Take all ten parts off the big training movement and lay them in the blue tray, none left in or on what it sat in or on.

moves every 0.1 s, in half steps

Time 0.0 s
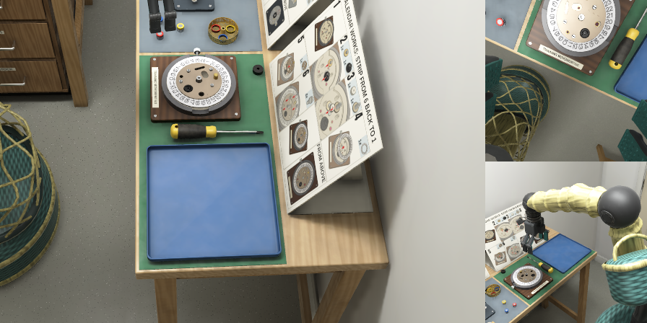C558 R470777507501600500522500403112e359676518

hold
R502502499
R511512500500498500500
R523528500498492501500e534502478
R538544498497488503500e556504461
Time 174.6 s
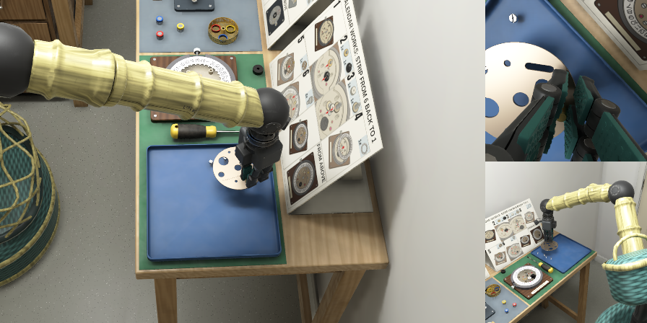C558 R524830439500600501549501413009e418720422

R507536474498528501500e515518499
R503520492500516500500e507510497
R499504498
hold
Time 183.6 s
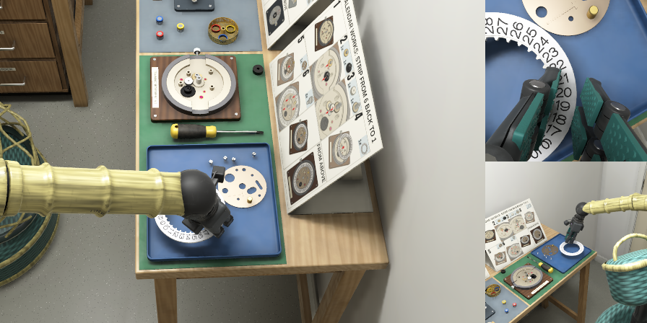C558 R504833414522594526577500436023e381735380

R500512496
R499520498
R498524501
R499520503
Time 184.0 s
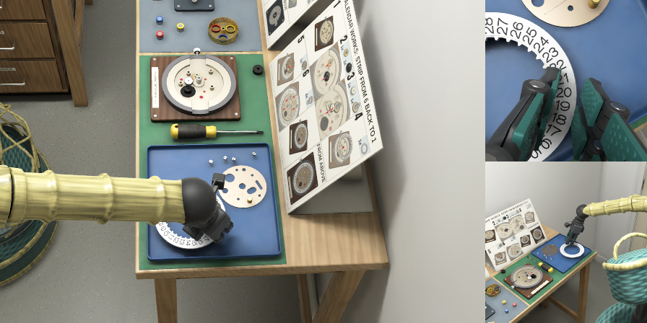C558 R504838413522594526577500436023e382737380

R499514503
R499508503
R499504503
R499502503502500499512
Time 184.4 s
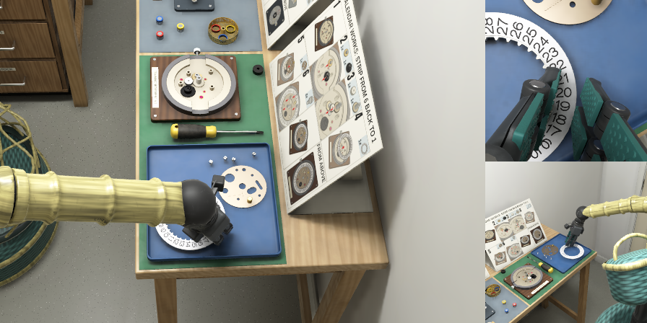C558 R504840414522594526577500436023e383738380

hold
R499500498500500500500
R500500500
hold
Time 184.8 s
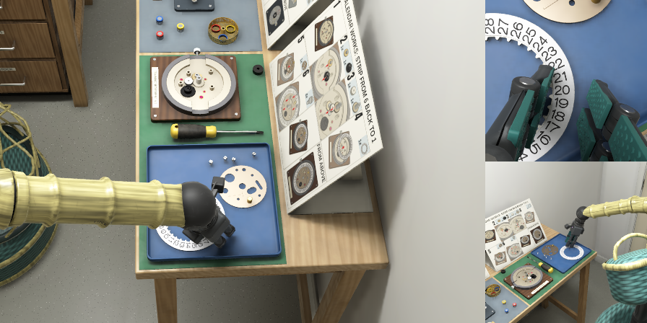C558 R504841414522594527577501436035e383739379

hold
hold
hold
hold
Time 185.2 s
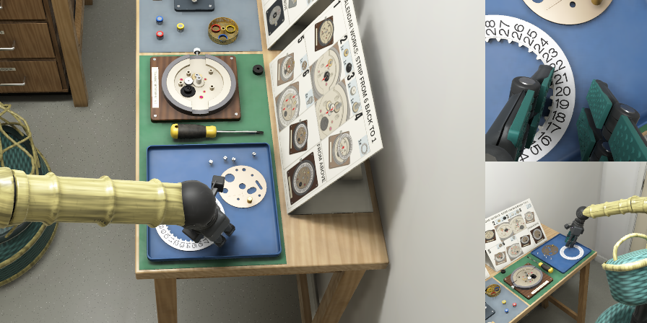C558 R504840414522594527577500436035e383738379

R499500498
R499500496
R499500498
hold
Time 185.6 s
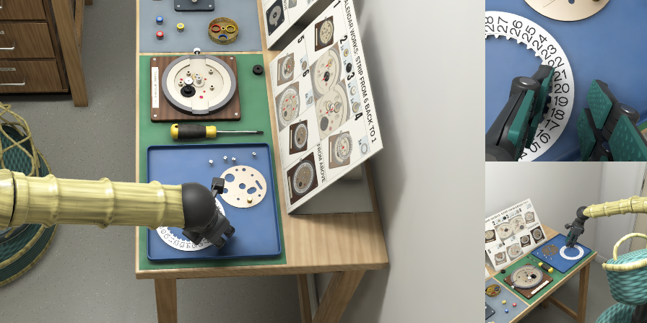C558 R504841413522594527577500436035e383739379

hold
R499490503
R499480503
R499472503e491496499
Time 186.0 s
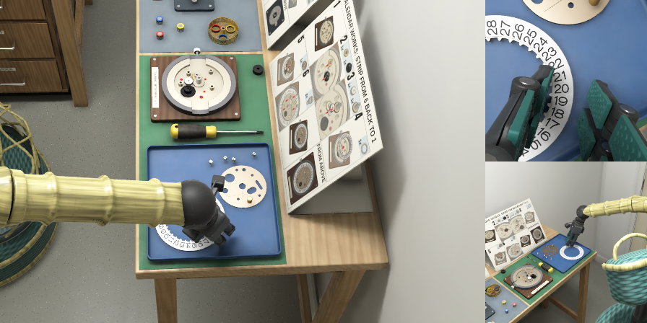C558 R504838413522594527577500436035e382738379

R500468504500500500485
R499458520496500501500
R497448542495500504500
R493448578493500505500
